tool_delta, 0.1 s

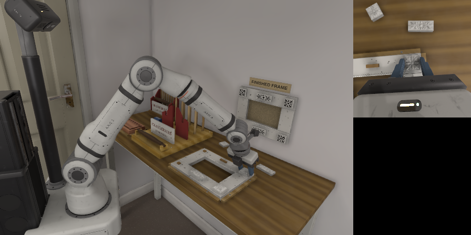R 295 528 780, 34 89 29, 65 0 -76, 41. Base. Camera 564, 1 36 93, 100 -2 0

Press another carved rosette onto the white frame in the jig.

R499500500500499500510 B500500500
